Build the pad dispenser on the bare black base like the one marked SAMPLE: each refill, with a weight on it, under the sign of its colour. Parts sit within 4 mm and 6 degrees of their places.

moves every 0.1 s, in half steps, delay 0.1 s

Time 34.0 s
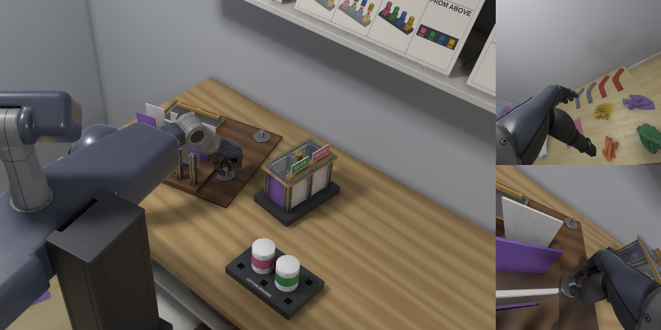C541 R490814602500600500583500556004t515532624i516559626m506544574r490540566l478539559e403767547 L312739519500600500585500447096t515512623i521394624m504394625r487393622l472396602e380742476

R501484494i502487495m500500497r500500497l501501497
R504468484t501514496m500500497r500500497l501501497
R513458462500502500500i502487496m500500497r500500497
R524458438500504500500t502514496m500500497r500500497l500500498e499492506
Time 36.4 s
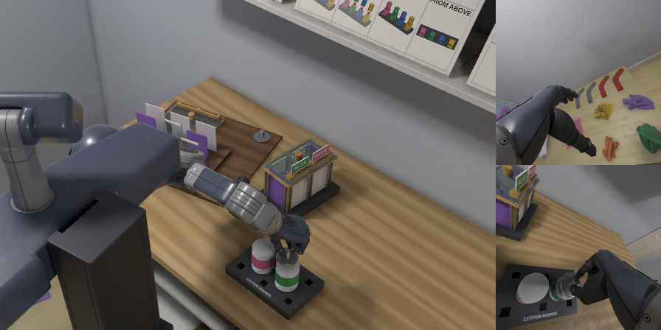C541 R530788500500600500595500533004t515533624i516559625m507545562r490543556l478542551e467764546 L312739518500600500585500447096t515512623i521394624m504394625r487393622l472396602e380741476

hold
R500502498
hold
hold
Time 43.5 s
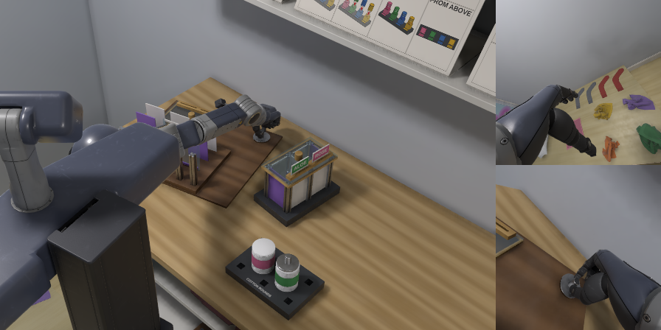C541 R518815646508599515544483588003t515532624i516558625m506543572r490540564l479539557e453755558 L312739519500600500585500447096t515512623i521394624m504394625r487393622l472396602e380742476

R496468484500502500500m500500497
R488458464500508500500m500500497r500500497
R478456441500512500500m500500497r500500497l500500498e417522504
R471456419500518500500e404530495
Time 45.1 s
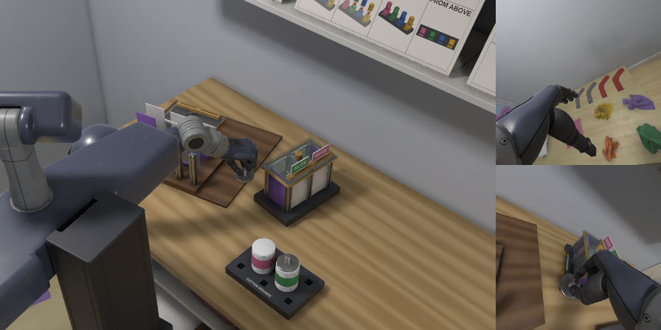C541 R504792574516598507591482538004t515532624i516557625m506545563r490543556l478542551e402771542 L312739519500600500585500447096t515512623i521394624m504394625r487393622l472396602e380742476

R510486383500538500500e493500496
R515486382500536500500e501500502
R517486383498534500500e515500508
R521488382498532501500e529502515
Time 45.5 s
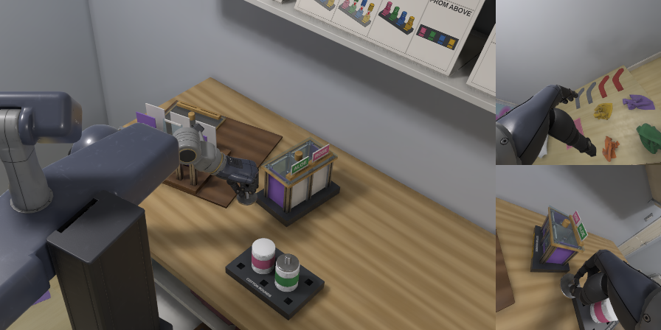C541 R506789549518598503598482511004t515532624i516557625m506545563r490543556l478542551e401772541 L312739519500600500585500447096t515512623i521394624m504394625r487393622l472396602e380742476

R526488385500530502500e544504521
R528490396500526500500e552506521
R526494410500522500500e553508517
R524500428500516500500e547510510
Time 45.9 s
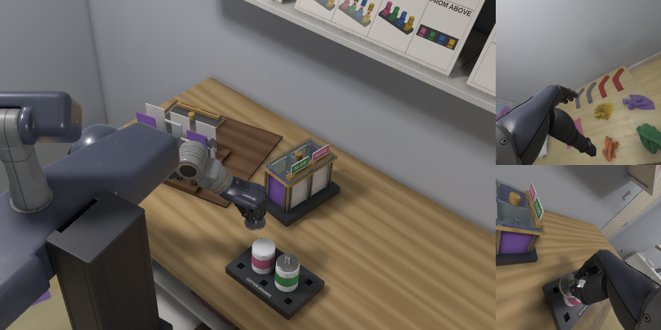C541 R511787525517599499598483489004t515532624i516557625m506545563r490543556l478542551e410773545 L312739519500600500585500447096t515512623i521394624m504394625r487393622l472396602e380742476

R519506447498510500500e534510502
R512512468
R503514486500502500500
R501510496
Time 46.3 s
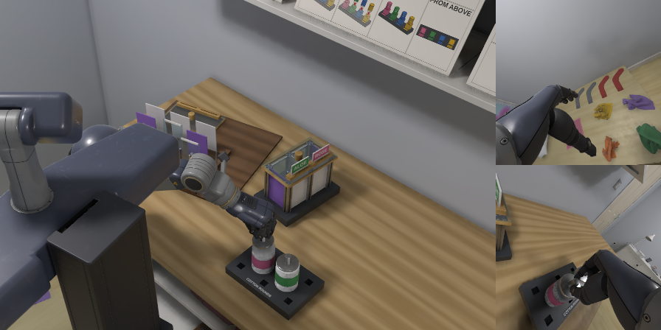C541 R515788513517599496597483482004t515532624i516557625m506545563r490543556l478542551e418775546 L312739519500600500585500447096t515512623i521394624m504394625r487393622l472396602e380742476

R500504498t502515495i502488496
hold
hold
hold
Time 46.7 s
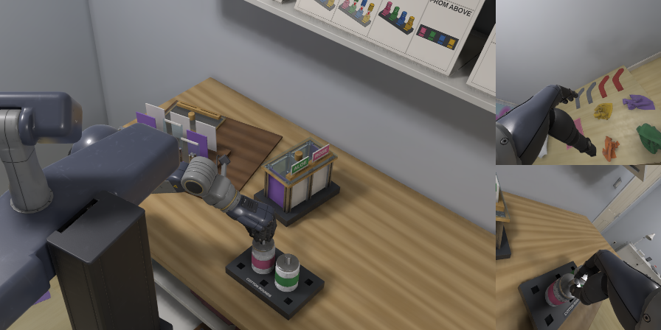C541 R515790513517599496597483481004t515532624i516558625m506545563r490543556l478542551e417776545 L312739519500600500585500447096t515512623i521394624m504394625r487393622l472396602e380742476

hold
R500498498
hold
hold
hold
R500498498
hold
hold
R500500498
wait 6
R503506497496500499500
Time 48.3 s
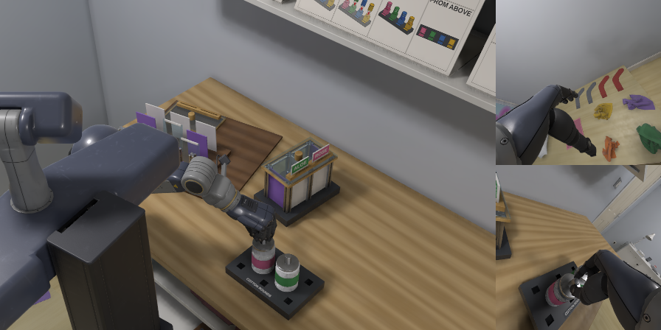C541 R515790513517599496597483481004t515533624i516558625m506545563r490543556l478542551e417775545 L312739519500600500585500447096t515512623i521394624m504394625r487393622l472396602e380742476

R503514497494500499500
R500512498
R500502498498502500500
R501498496
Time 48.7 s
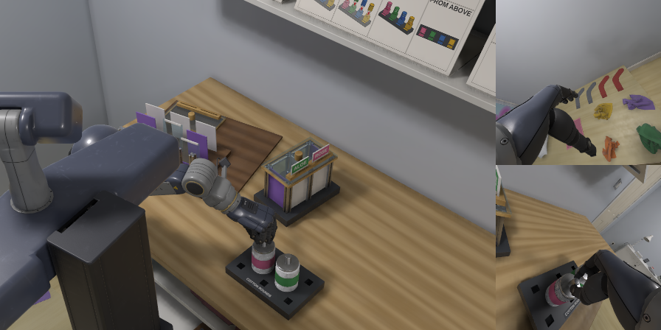C541 R516792513517598494597482481004t515533624i516558625m506545563r490543556l478542551e415776543 L312739519500600500585500447096t515512623i521394624m504394625r487393622l472396602e380742476

R501498496500500500500
hold
hold
hold
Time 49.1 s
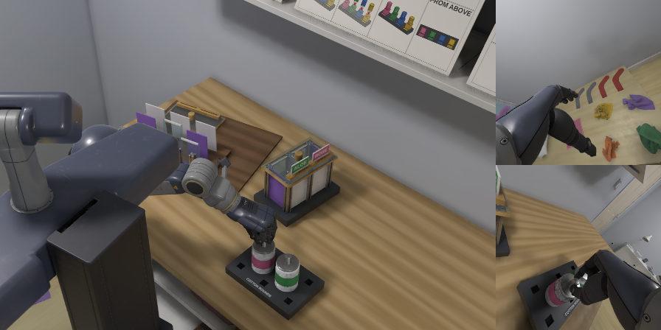C541 R516792513518598493596481481004t515533624i516558625m506545563r490543556l478542551e415776543 L312739519500600500585500447096t515512623i521394624m504394625r487393622l472396602e380742476

hold
R500502498t501507498i501493498
Rt500501500i500499500
Rt500498500i500501500
R501498496t500497500i500502500
R501484496t500496500i499503500
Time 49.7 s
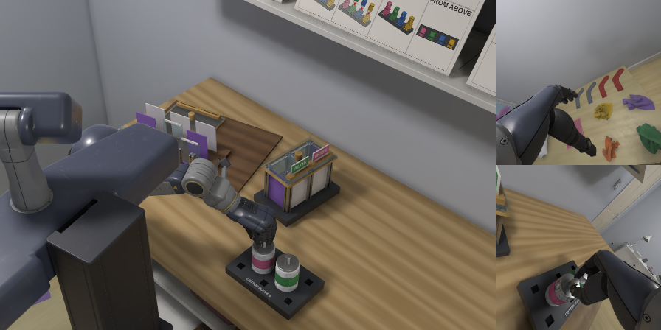C541 R516792513518598493596481481006t515531624i516560626m506545563r490543556l478542551e415776543 L312739518500600500585500447096t515512623i521394624m504394625r487393622l472396602e380742476

R498466500t500493500i499510499m500500502r500499502l500499501
R488454516501492502500t500491500i499512499m500499505r500497503l500500503
R476452537501484502500m500499504r500498506l500499503
R461468565501472504500i500505500m500499506r500499504l501497504
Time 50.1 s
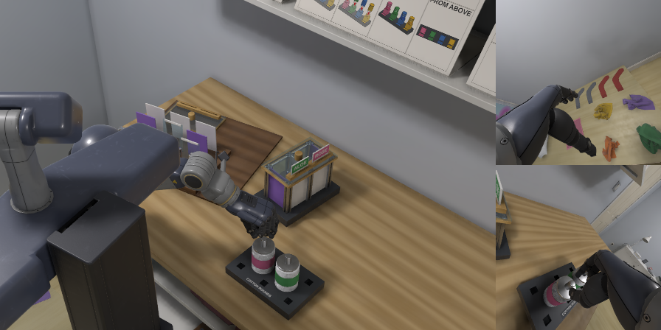C541 R515786515517598494597482483017t515524624i515568625m506544565r490541558l478541552e417774546 L312739519500600500585500447096t515512623i521394624m504394625r487393622l472396602e380742476

R447488588501462506500t500499500m500500506r500500503l501498505
R439502596502454507500m500500506r500500502e432494475
R438510600502448509500m500500502r500500502e439496471
R438512600500444508500m500500502r500500502l500500502e454500470
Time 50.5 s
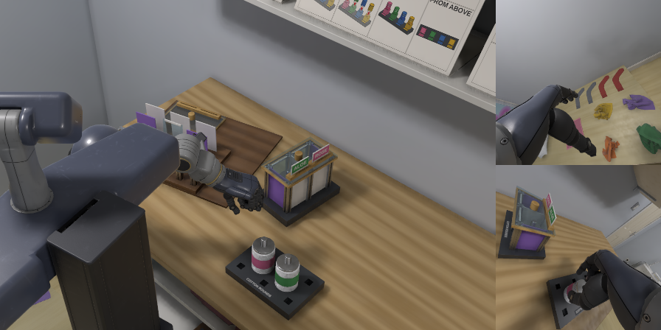C541 R504782533515599498598486509023t515521624i515573625m506543573r490540563l479539558e406772543 L312739519500600500585500447096t515512623i521394624m504394625r487393622l472396602e380742476

R440512601500442510500r500500502e466502477
R440508601500442510500r500500502e479498486
R438502600498444508500e485494492
R438500600498446508500e487492501
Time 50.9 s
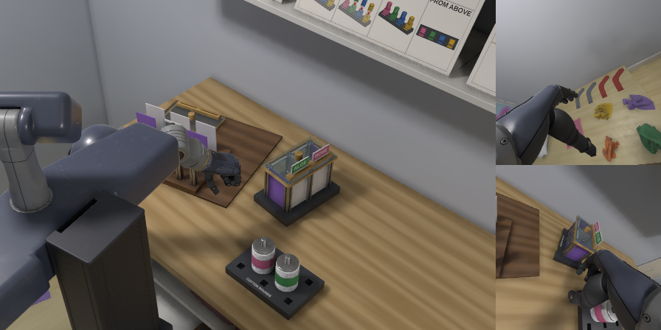C541 R490785555508600502586492550022t515521624i515573625m507543574r490540565l478539560e398772538 L312739519500600500585500447096t515512623i521394624m504394625r487393622l472396602e380742476

R438498600498448508500e492486508
R442496593497454505500
R449494580497464505500
R460496562499474504500
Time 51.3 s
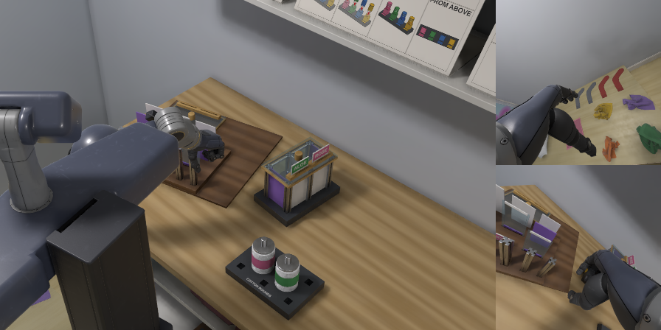C541 R476785577502600501561498579022t515521624i515573625m507543574r490540566l478539560e396770539 L312739519500600500585500447096t515512623i521394624m504394625r487393622l472396602e380742476

R471500544501482502500
R481504528500490502500
R490506516500494502500
R497504505
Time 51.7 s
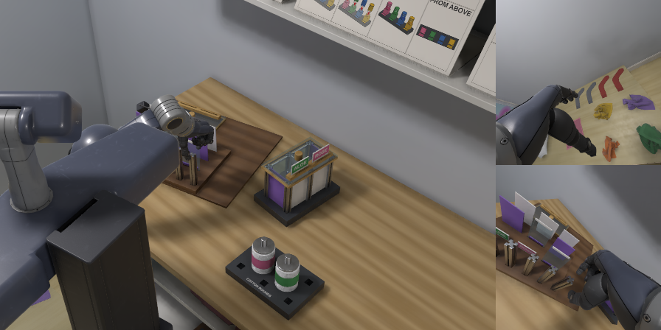C541 R469785588500600500549500587022t515521624i515573625m507543574r490540566l478539560e395769540 L312739519500600500585500447096t515512623i521394624m504394625r487393622l472396602e380742476

hold
hold
hold
hold
R500510498t500504500i500497500
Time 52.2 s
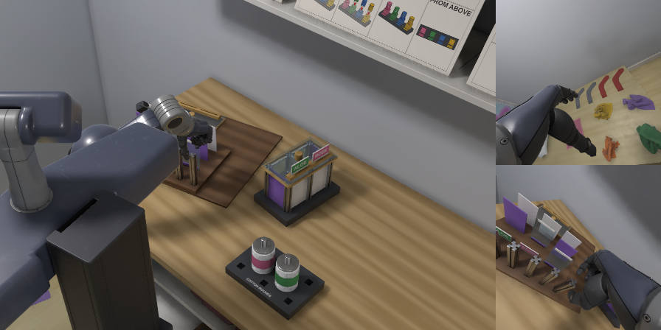C541 R468786589500600500548500588022t515521624i515573625m507543574r490540566l478539560e395769540 L312739519500600500585500447096t515512623i521394624m504394625r487393622l472396602e380742476

R502522499i500496500
R502528499t500504500i500496500
R500528498t500504500i500496500e494510484
R501520496i500496500
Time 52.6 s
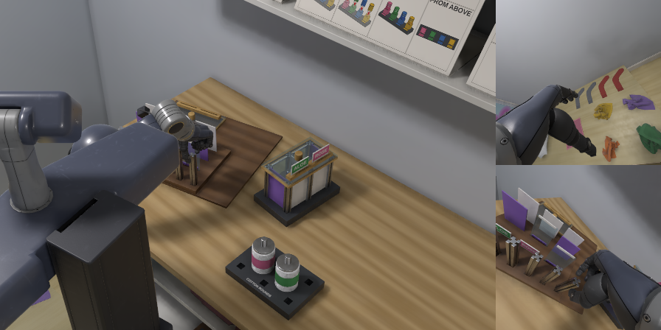C541 R468790589500600500548500588017t515525624i515570625m507543574r490540566l478539560e395771538 L312739519500600500585500447096t515512623i521394624m504394625r487393622l472396602e380742476

R501508496t500503500i500496500
Rt500504500i500496500
Ri500496500
R500498498t500504500i500496500
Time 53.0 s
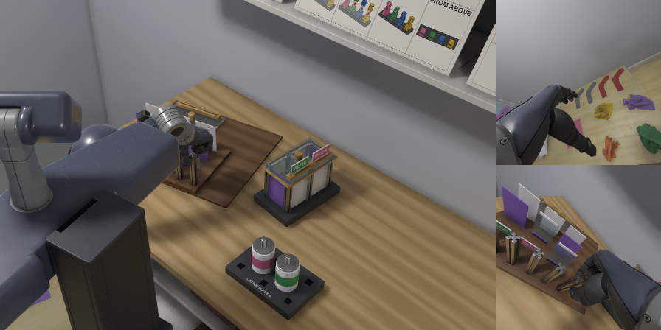C541 R468793589500600500548500588010t515529624i515565625m507543574r490540566l478539560e395772536 L312739519500600500585500447096t515512623i521394624m504394625r487393622l472396602e380742476

Rt500504500i500495500
Ri501495500
Rt500504500i501495500
Rt500502499i500497499
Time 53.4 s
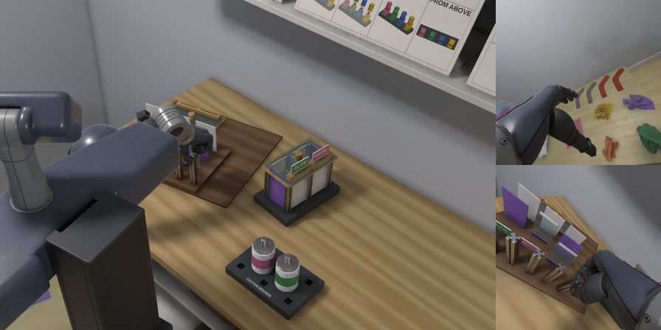C541 R468793589500600500548500588005t515532624i516561626m507543575r490540566l478539560e395772536 L312739519500600500585500447096t515512623i521394624m504394625r487393622l472396602e380742476

Rt501507497i501493497m500500498r500501498l500500498
R500496498t501512496i501489496m500500497r500500497l501500497
R500482498t501513496i502489496
R501464496502502500500m500500497r500500497l501501497
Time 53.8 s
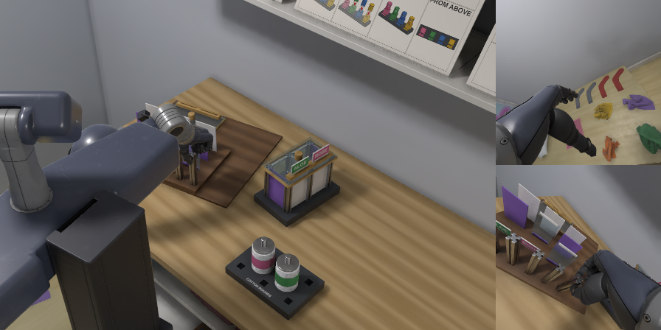C541 R468793589500600500548500588003t515533624i516559625m507544573r490540564l479539558e395772536 L312739519500600500585500447096t515512623i521394624m504394625r487393622l472396602e380742476

R506440491500506500500m500500497r500500497
R512422484500512500500m500500497l501501498
R523420465500518500500m500500497r500500497l500500498
R537432443500524500500e511462538
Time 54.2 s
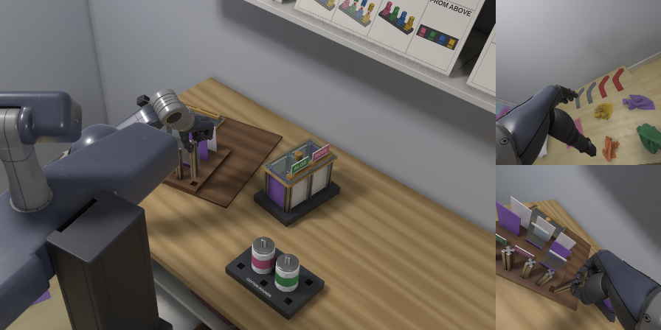C541 R470779587500600500553500585003t515534624i516559625m507544569r490540560l479540555e396766542 L312739519500600500585500447096t515512623i521394624m504394625r487393622l472396602e380742476

R547454419500534500500m500500497r500501497l500500498e514474528
R549476401500540500500e517492516
R548496390500544500500m500500497l500501498e517508506
R544510387500548500500e516514500
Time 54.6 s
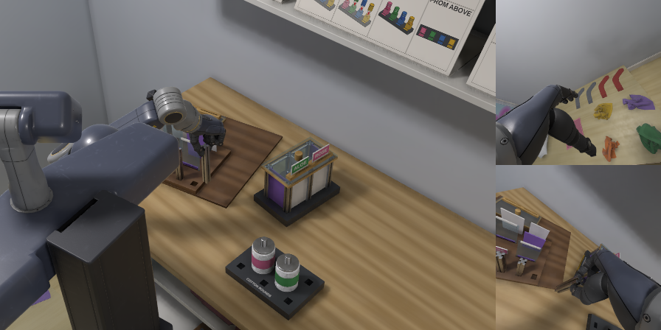C541 R478771572500600500571500571003t515534624i516559625m507544566r490541558l479540553e399761548 L312739519500600500585500447096t515512623i521394624m504394625r487393622l472396602e380742476

R542516387498552500500t502511497m500501497r499501499e516518496
R540518388498552500500e517518496
R538522388500554500500e521516499
R536524387500554500500r500501499l500501499e527516500
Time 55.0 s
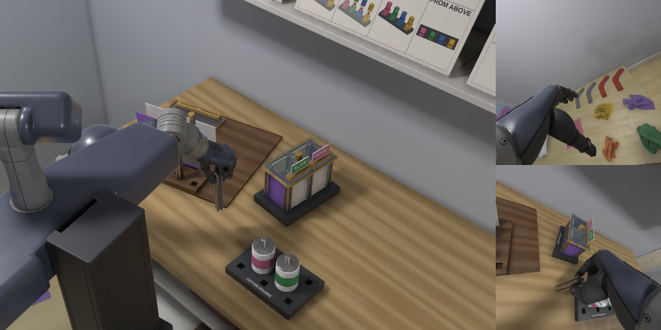C541 R489775545500600501594500535003t516534624i516559625m507545563r490542557l478541551e403764548 L312739519500600500585500447096t515512623i521394624m504394625r487393622l472396602e380742476

R536522387498554500500
R538520388498556500500
R540520388500556500500
R543520391500552500500
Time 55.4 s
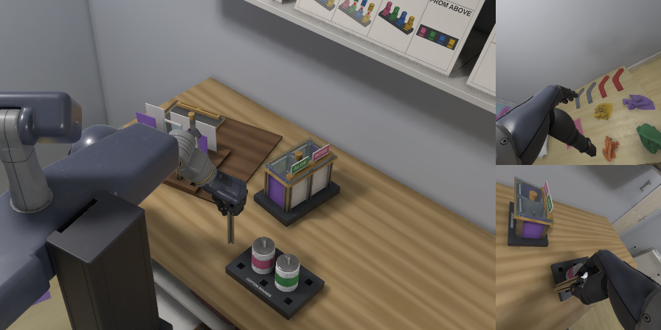C541 R497780521500600500600500493003t516534624i516559625m507545563r490542556l478542551e411767550 L312739519500600500585500447096t515512623i521394624m504394625r487393622l472396602e380742476

R549518393498550500500
R557514395498550500500
R568508401500548500500e615486510
R577504414500544500500e617478502
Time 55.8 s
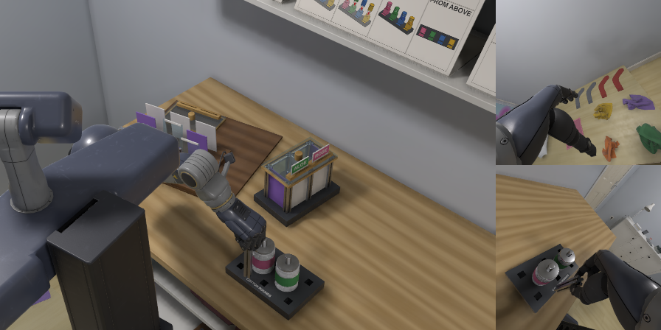C541 R508784499500600500590500456003t516534624i516559625m507545563r490542556l478542551e431768554 L312739519500600500585500447096t515512623i521394624m504394625r487393622l472396602e380742476

R582500436498536500500e600478494
R581496456498528500500
R567498477499520498500
R549504492500514498500
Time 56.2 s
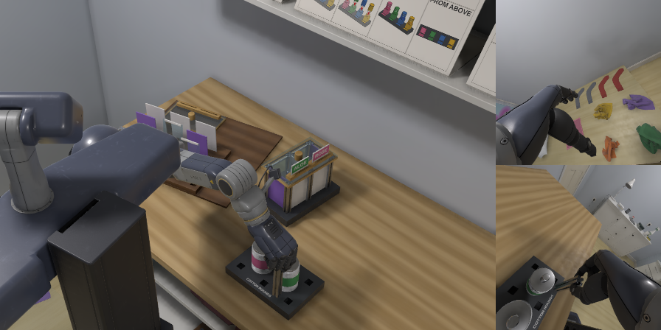C541 R525784486499600500576501435003t516534624i516559625m507545563r490542556l478542551e455763553 L312739518500600500585500447096t515512623i521394624m504394625r487393622l472396602e380742476

R528512497
R511516499500502500500
R502510499
hold
